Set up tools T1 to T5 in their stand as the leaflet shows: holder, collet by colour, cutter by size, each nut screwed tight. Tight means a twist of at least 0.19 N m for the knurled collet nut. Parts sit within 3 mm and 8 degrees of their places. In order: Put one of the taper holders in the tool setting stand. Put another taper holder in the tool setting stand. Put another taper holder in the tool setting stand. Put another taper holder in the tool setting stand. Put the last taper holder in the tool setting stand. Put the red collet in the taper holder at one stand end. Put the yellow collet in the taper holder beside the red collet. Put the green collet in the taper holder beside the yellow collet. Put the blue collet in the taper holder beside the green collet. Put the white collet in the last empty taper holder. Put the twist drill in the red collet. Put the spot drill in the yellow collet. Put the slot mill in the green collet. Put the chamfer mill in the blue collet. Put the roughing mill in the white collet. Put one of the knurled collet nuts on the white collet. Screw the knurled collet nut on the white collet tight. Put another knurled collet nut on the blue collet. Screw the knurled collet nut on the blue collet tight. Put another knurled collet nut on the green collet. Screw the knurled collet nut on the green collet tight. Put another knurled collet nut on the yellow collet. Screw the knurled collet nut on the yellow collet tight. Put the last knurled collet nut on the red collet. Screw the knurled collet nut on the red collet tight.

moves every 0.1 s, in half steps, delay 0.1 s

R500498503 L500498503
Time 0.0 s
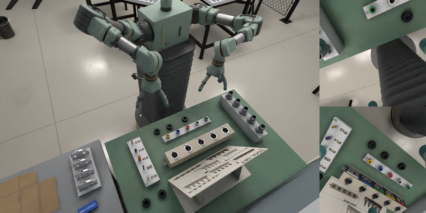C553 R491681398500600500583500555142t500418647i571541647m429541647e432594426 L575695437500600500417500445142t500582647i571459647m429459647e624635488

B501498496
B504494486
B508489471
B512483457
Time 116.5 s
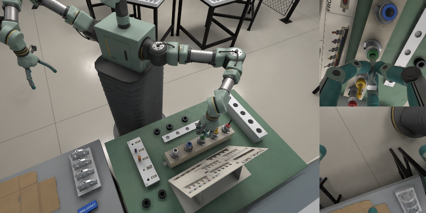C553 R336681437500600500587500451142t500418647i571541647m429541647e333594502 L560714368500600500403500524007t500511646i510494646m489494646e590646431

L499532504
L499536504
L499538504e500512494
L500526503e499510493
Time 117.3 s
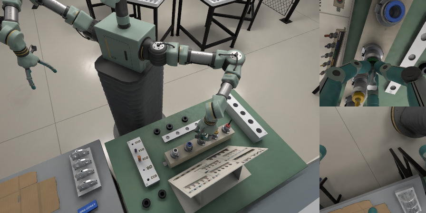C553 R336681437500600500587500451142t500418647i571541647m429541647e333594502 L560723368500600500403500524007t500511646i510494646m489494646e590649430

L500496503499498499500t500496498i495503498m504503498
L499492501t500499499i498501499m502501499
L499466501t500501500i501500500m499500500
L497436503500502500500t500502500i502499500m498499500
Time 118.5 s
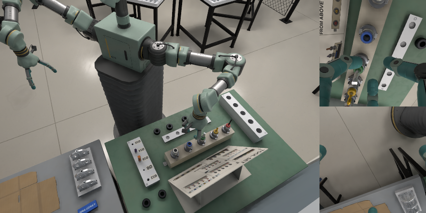C553 R336681437500600500587500451142t500418647i571541647m429541647e333594502 L539710366500600500405501531039t500527646i524486647m476486646e586648416

L379540490501514501500
L379540490500514503500
L380540488499512501500
L380540488500512500500
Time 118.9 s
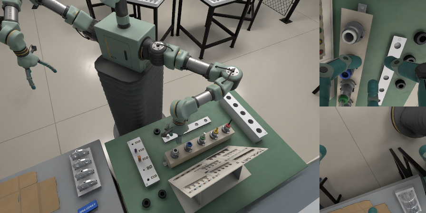C553 R336681437500600500587500451142t500418647i571541647m429541647e333594502 L518717363500600500408500539040t500528646i524486647m476486646e576651397

L380538488500512500500
L380538488500514500500
L380538488499514501500
L380540488499512501500
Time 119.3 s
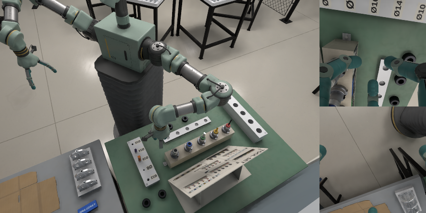C553 R336681437500600500587500451142t500418647i571541647m429541647e333594502 L499724361501600500411501545040t500528646i524486647m476486646e565656384

L380540488499512501500
L384540487499512501500
L401538490499512501500
L422534492500510500500e420522461
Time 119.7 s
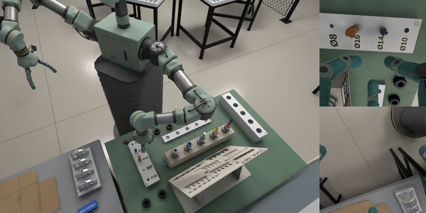C553 R336681437500600500587500451142t500418647i571541647m429541647e333594502 L476732358500600500415500552040t500528646i524486647m476486646e543664368

L455522497
L479510498
hold
hold
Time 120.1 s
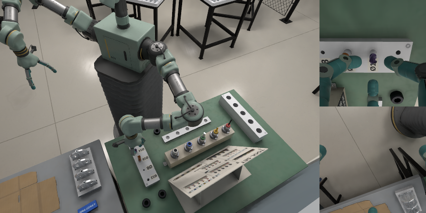C553 R336681437500600500587500451142t500418647i571541647m429541647e333594503 L468736358501600500417501555040t500528646i524486647m476486646e536665365

hold
hold
hold
hold
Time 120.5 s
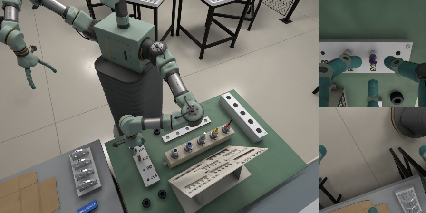C553 R336681437500600500587500451142t500418647i571541647m429541647e333594503 L468736357501600500417500555040t500528646i524486647m476486646e536665365

L504498501
hold
hold
hold
hold
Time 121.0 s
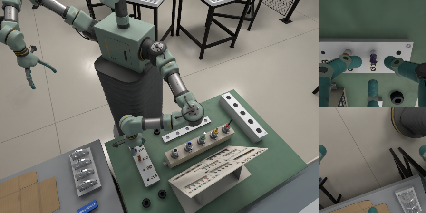C553 R336681437500600500587500451142t500418647i571541647m429541647e333594503 L468737357501600500417500555040t500528646i524486647m476486646e537665365

L499518501t500496500i495503500m504502500
L499538501
L500552503t500496500i495503500m504502500
L501552501t500496500i495503500m504502500
L500534503t500496500i495503500m504502500
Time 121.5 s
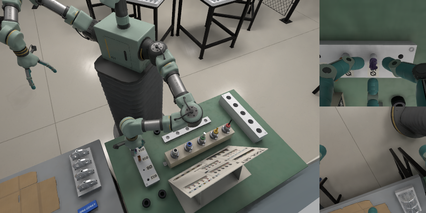C553 R336681437500600500587500451142t500418647i571541647m429541647e333594503 L468743357501600500417501555030t500524646i519489647m479488646e536669366

L501516501t500496500i495503499m504502500
Lt500496500i495503499m504502500
Lt500496500i495503500m504502500
Lt500496500i496502500m504502500
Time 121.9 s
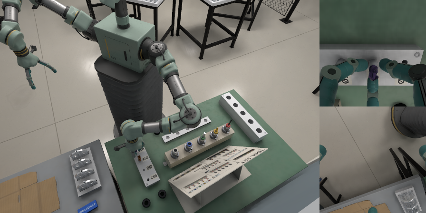C553 R336681437500600500587500451142t500418647i571541647m429541647e333594503 L468747357501600500417500555019t500519646i513492646m484491647e535670366

L500498503t500496500i496502500m504503500
Lt500496500i495503500m504503500
Lt500496500m505503500
Lt500498499i497502498m503501498
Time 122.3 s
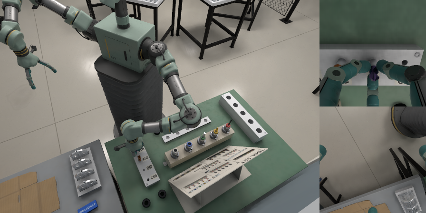C553 R336681437500600500587500451142t500418647i571541647m429541647e333594503 L468747357501600500417500555011t500515647i510494647m487493647e535670366

Lt500496497i493504495m507504495
Lt500495497
L501498501
Lm506503497
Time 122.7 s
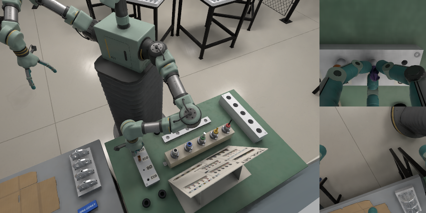C553 R336681437500600500587500451142t500418647i571541647m429541647e333594503 L468747357501600500417501555009t500514646i509495646m488493646e535671366

L503492503
L503468503
L507438502
L521410502
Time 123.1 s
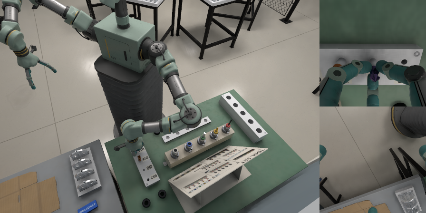C553 R336681437500600500587500451142t500418647i571541647m429541647e333594503 L468744358501600500417500555009t500514646i509495646m488493646e536668366

L541396502500498500500
L566402502500496500500
L588418504500494500500
L606440506500492500500
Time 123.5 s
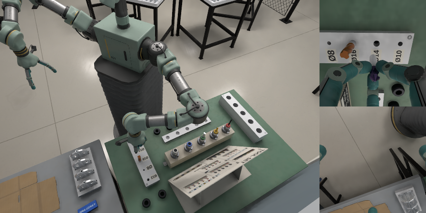C553 R336681437500600500587500451142t500418647i571541647m429541647e333594503 L476728357500600500416500554009t500514646i509495646m488493646e547659370

L616454504500492500500
L622464504500492500500
L622466504500492500500
L622468504500492500500
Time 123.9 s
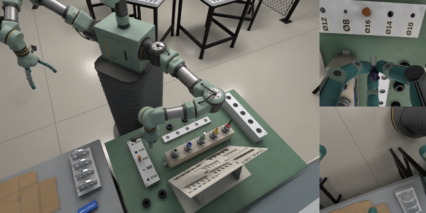C553 R336681437500600500587500451142t500418647i571541647m429541647e333594503 L496720358500600499413500550009t500514646i509495646m488493646e564654383

L622468504501492499500
L622468504501490499500
L620468506501490499500
L620468506500492500500
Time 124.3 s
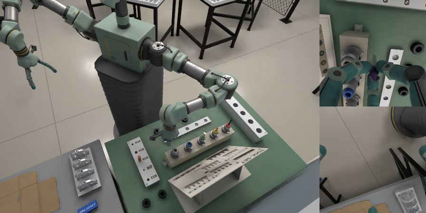C553 R336681437500600500587500451142t500418647i571541647m429541647e333594503 L517715358500600500411500545009t500514646i509495646m488493646e577651399

L617470503500492500500
L602478504
L579488504499494499500
L548500503
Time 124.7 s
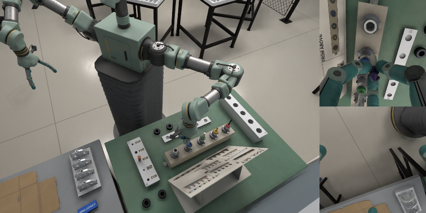C553 R336681437500600500587500451142t500418647i571541647m429541647e333594502 L537711359499600500409499541009t500514646i509495646m488493646e584649412

L521506502
hold
hold
L499498504
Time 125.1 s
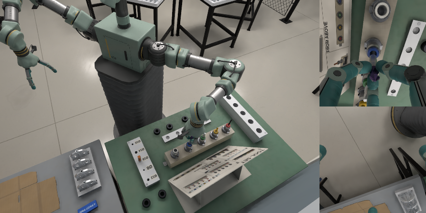C553 R336681437500600500587500451142t500418647i571541647m429541647e333594502 L541712358500600500408500540009t500514646i509495646m488493646e585649414

hold
hold
hold
hold
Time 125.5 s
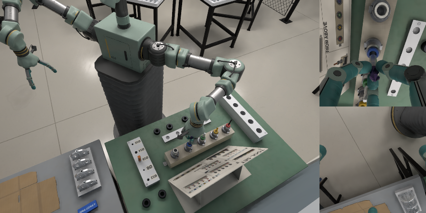C553 R336681437500600500587500451142t500418647i571541647m429541647e333594502 L541712359500600500408500540009t500514646i509495646m488493646e585649414

hold
L497496503
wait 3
L499502501
L499506499
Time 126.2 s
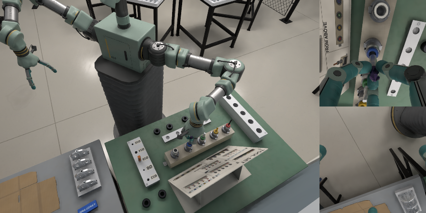C553 R336681437500600500587500451142t500418647i571541647m429541647e333594502 L541712359500600499408500540009t500514646i509495646m488493646e585649414

L499512499
L499516501
L500524503
L500532503
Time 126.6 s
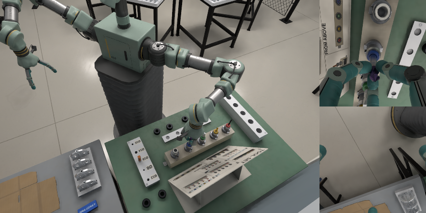C553 R336681437500600500587500451142t500418647i571541647m429541647e333594502 L541715358500600500408500540009t500514646i509495646m488493646e585649413

L501538501e497510491
L501538501e497510489
L501526501e497510491
L500512503500500500500
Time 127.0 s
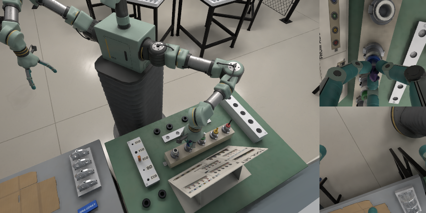C553 R336681437500600500587500451142t500418647i571541647m429541647e333595502 L541722358500600500408500540009t500514646i509495646m488493646e584650412

hold
hold
hold
L500496503500498500500t500498499i497502498m503502499
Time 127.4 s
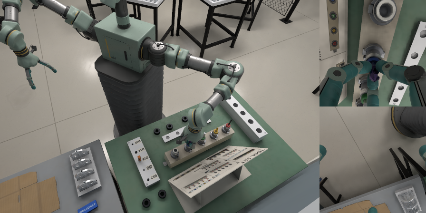C553 R336681437500600500587500451142t500418647i571541647m429541647e333594502 L541723358500600500408500540009t500514646i509495646m488493646e584650412

L499492501t500499500i499500500m501500500
L499468501t500502500i501499500m499499500
L499440501500502500500t500503500i502499500m498499500
L489412500t500504499i503498499m497498499
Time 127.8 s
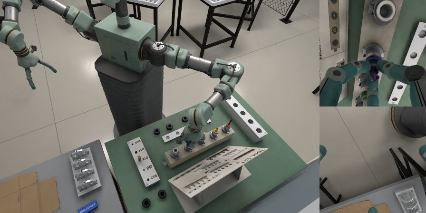C553 R336681437500600500587500451142t500418647i571541647m429541647e333595502 L541718358500600500408500540013t500516646i510494647m487492647e584650413

L470404498500504500500t500508500i510495500m493496500
L438434491500504500500t500511500i514492500m489494500
L407478485500506500500
L389516480500508500500
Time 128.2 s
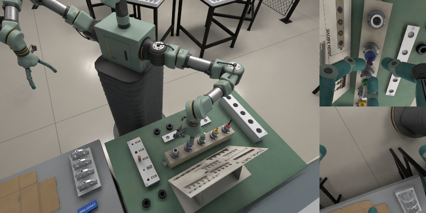C553 R336681438500600500587500451142t500418647i571541647m429541647e333594502 L532707356500600500409500542036t500527646i522487646m477487646e582649406

L384532479500508500500
L384538479500508500500m499499500
L383538480500508500500
L384540481500508500500e423514407
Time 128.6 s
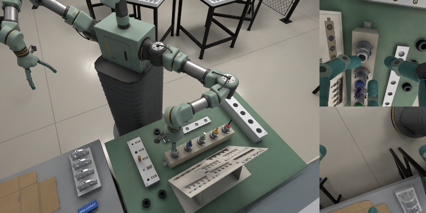C553 R336681437500600500587500451142t500418647i571541647m429541647e333594502 L512713352500600500411500546041t500528646i525486646m475486646e571653390

L384540481499508501500e415516413
L384538479499508501500
L384540479499508501500
L386540480500508500500
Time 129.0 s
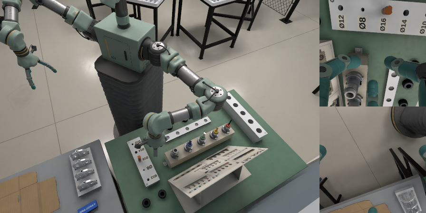C553 R336681437500600500587500451142t500418647i571541647m429541647e333594503 L491721348500600500414500551041t500528646i525486646m475486646e556656375

L391542483500508500500
L415548488500508500500
L445552492499506501500
L476538498499504501500
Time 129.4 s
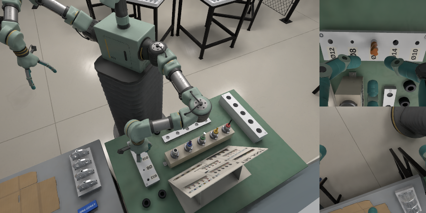C553 R336681437500600500587500451142t500418647i571541647m429541647e333594503 L475729345501600501416500555041t500528646i525486646m475486646e541661367

hold
hold
hold
hold
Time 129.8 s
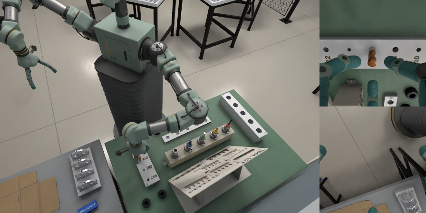C553 R336681438500600500587500451142t500418647i571541647m429541647e333594503 L474732345500600500417500555041t500528646i525486646m475486646e540662367

L500498500
hold
L501508501t500496500i496502500m504502500
L501524501
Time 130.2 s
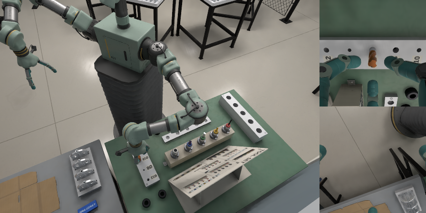C553 R336681437500600500587500451142t500418647i571541647m429541647e333594503 L474732345500600500417500555040t500528646i524486646m476486646e540663367

L501542501i496502500m504502500
L501552501t500496500i496502500m504502500
L500556503i496502500m504502500
L500554503t500496500i496502500m504503500
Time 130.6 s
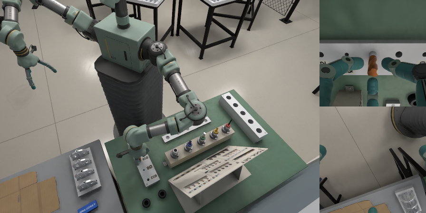C553 R336681437500600500587500451142t500418647i571541647m429541647e333594503 L474741345500600500417500556029t500522646i519489646m481488647e539667367

L500542503t500496500i496503500m504503500
Lt500496500i496503500m504503500
L501506501t500496500i496503500m504502500
Lt500496500i496502500m504502500
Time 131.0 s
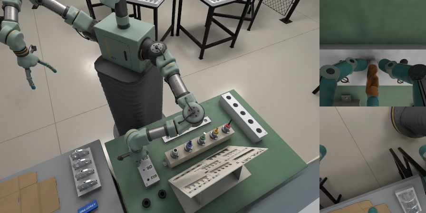C553 R336681437500600500587500451142t500418647i571541647m429541647e333594503 L474747345500600500417500555018t500517646i515492647m485492647e539670367

L501498501t500496501i496502500m504502500
Lt500496501i496502500m504503500
Lt500498500i499500500m501500500
Lt500497498i495502497m505503497
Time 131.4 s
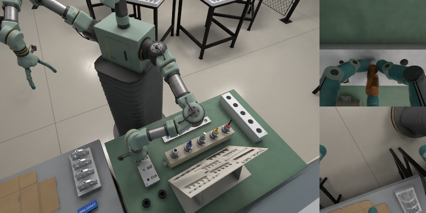C553 R336681437500600500587500451142t500418647i571541647m429541647e333594503 L474747345500600500417500555013t500514647i512493647m487493647e539670367

Lt500495496i492504495m508504495
Lt500495497
Li494504497
hold
L500482503
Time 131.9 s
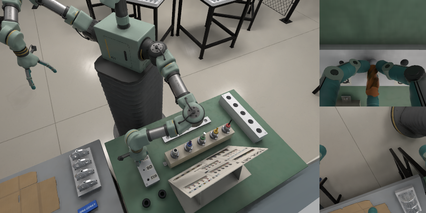C553 R336681437500600500587500451142t500418647i571541647m429541647e333594503 L474747345500600500417500555012t500514646i512494646m488493646e539670367

L500454503m507504497
L506420503
L514392503
L532384505
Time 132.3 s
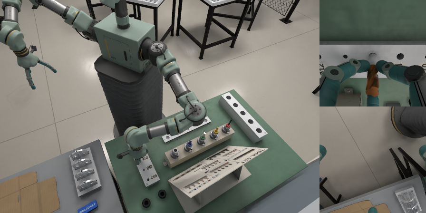C553 R336681437500600500587500451142t500418647i571541647m429541647e333594503 L475736345500600500417500556012t500514646i512494646m488493647e541664367

L555388508
L582408510
L603428511
L616448513
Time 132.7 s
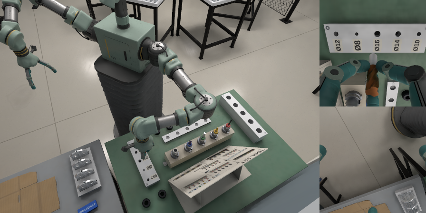C553 R336681437500600500587500451142t500418647i571541647m429541647e333594503 L487719346500600499417500556012t500514646i512494646m488493647e552655373

L621458513
L621462513
L623464514
L612470511
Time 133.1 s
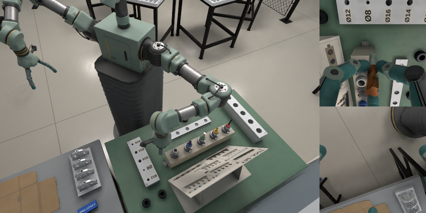C553 R336681437500600500587500451142t500418647i571541647m429541647e333594503 L508712348500600500417500556012t500514646i512494646m488493647e568652386

L593480510
L564494508
L532502505
L511506503
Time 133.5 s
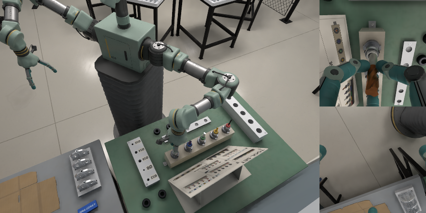C553 R336681437500600500587500451142t500418647i571541647m429541647e333594502 L522711349500600500417500556012t500514646i512494646m488493647e575651395

hold
hold
hold
hold
L501502504
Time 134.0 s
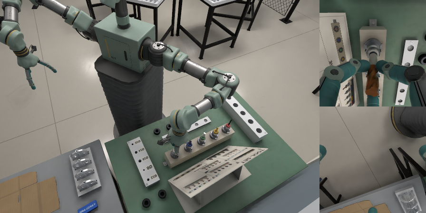C553 R336681437500600500587500451142t500418647i571541647m429541647e333594502 L522712349500600500417500555012t500514646i512494646m488493647e575651395

L501506504
L501512504
L500516503i493502497
L500524503
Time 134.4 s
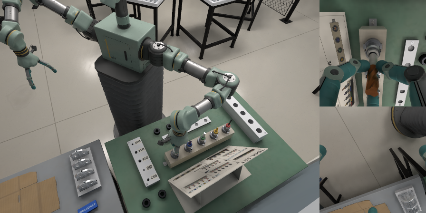C553 R336681437500600500587500451142t500418647i571541647m429541647e333594502 L522714349500600500417500555012t500514646i512494646m488493647e575651396

L499532501
L499538501
L499538501
L500526503
